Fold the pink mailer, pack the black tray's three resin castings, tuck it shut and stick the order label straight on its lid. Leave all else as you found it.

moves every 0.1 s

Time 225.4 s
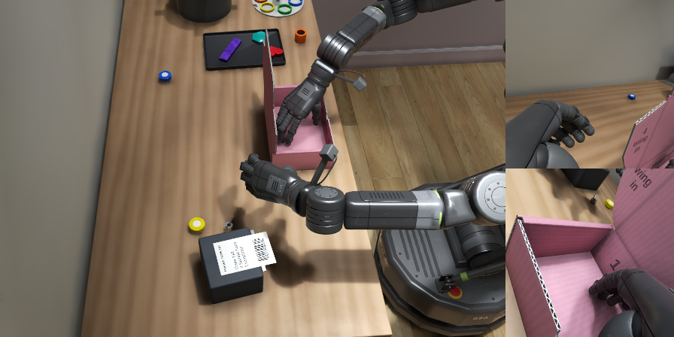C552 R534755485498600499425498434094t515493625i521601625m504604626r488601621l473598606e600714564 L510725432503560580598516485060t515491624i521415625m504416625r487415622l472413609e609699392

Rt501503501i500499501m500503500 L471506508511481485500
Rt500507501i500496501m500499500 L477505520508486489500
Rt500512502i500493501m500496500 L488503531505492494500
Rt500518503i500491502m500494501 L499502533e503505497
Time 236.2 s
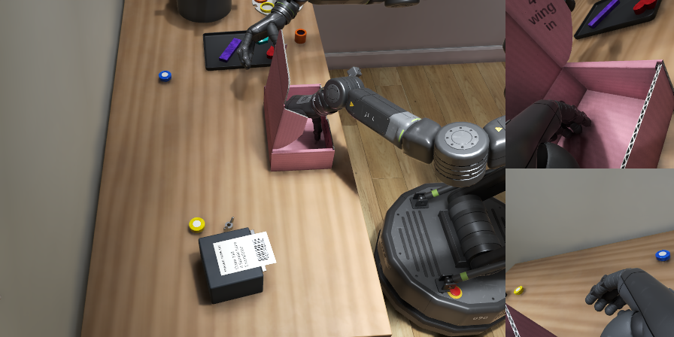C552 R509727519504551414400500495056t512513624i521584625m504584626r488586621l474584611e607713580 L533755488498600501583502445092t515507624i521400625m504401625r487400622l472401605e599692412

R507490471t503494500
R500490470t504493500
R493490470t505494500 Lm499491500
R487493472t505496500 Lm499491500
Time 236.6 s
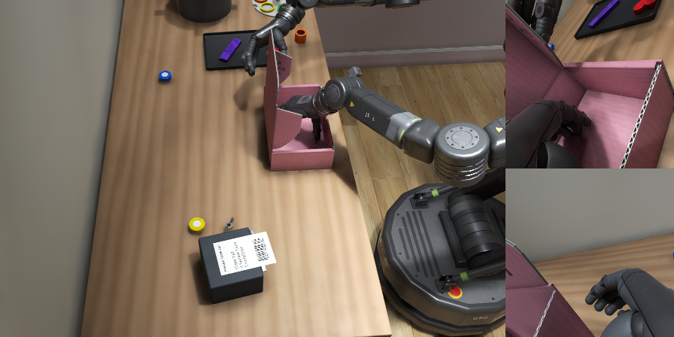C552 R511724509505550414400500495062t513507624i521584625m504584626r488586621l474584611e605713578 L533755488498600501583502445091t515506625i521400625m504400625r487400622l472401605e599693412

R481496474
R477499477t505500500 Lt501497501
R477501482t505502500
R481502487 Lm500491500
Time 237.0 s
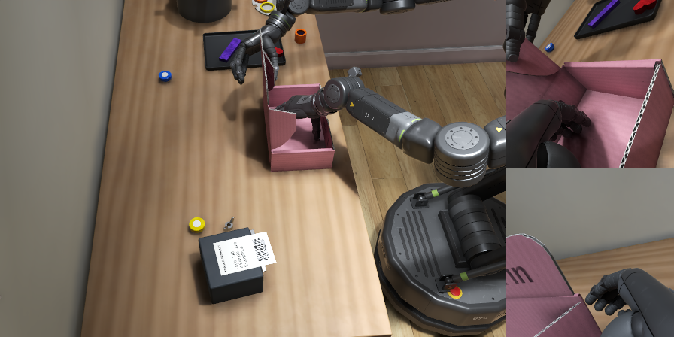C552 R504724501505550414400500494064t516505624i521584625m504584626r488585621l474584611e599710567 L533755488498600501583502445091t515506625i521400625m504400625r487400622l472401605e599692412

R487501493t503504501
R493501496t502505501
Rt501505501 Lt500499500
Rt500506500
